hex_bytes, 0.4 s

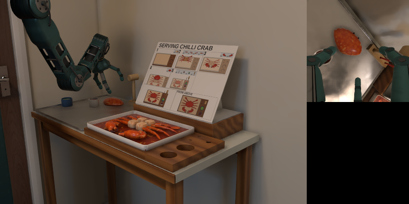R -225 319 1615, 36 91 21, 82 -20 -53, 120, tips 0 -69 153, 59 34 153, -59 34 153. Base. Camera 434, 0 25 97, 100 2 0

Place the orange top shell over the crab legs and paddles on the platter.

87377685A8627358B6303800800800800800800800800800800800803
